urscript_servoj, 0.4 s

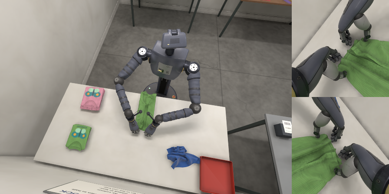R joints 67 25 -78 70 74 -50 1, 636 -61 17, -10 2 -99, 73 68 -6, 46, tips 14 16 124, 21 77 125, 4 77 125, -12 78 122, -28 80 110. L joints 69 26 -85 83 51 -54 47, 618 49 17, -8 -6 -100, -94 32 5, 46, tips 15 -16 124, 21 -77 125, 4 -77 125, -13 -78 122, -28 -80 110. Torso joints 650. Base. Camera 857 113 1298, -39 -15 -91, -37 93 1
servoj([1.1657, 0.4399, -1.3663, 1.2263, 1.2922, -0.8796, 0.0199]) # right
rq_move(134) # right
set_thumb([0.014, 0.016, 0.124]) # right
set_index([0.021, 0.077, 0.125]) # right
set_middle([0.004, 0.077, 0.125]) # right
set_ring([-0.012, 0.078, 0.122]) # right
set_little([-0.028, 0.080, 0.110]) # right
servoj([1.1962, 0.4610, -1.4865, 1.4404, 0.8875, -0.9482, 0.8227]) # left
rq_move(134) # left
set_thumb([0.015, -0.016, 0.124]) # left
set_index([0.021, -0.077, 0.125]) # left
set_middle([0.004, -0.077, 0.125]) # left
set_ring([-0.013, -0.078, 0.122]) # left
set_little([-0.028, -0.080, 0.110]) # left
set_torso([0.650])
set_base([0.000, 0.000, 0.0000])

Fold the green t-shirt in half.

servoj([1.1669, 0.4416, -1.3774, 1.2260, 1.2971, -0.8716, 0.0212]) # right
rq_move(132) # right
set_thumb([0.015, 0.016, 0.124]) # right
set_index([0.021, 0.076, 0.125]) # right
set_ring([-0.012, 0.075, 0.122]) # right
set_little([-0.028, 0.078, 0.110]) # right
servoj([1.1899, 0.4600, -1.4883, 1.4371, 0.8825, -0.9432, 0.8248]) # left
rq_move(133) # left
set_thumb([0.015, -0.017, 0.124]) # left
set_index([0.021, -0.078, 0.125]) # left
set_ring([-0.013, -0.075, 0.122]) # left
set_little([-0.028, -0.078, 0.110]) # left
set_base([0.000, 0.000, 0.0001])
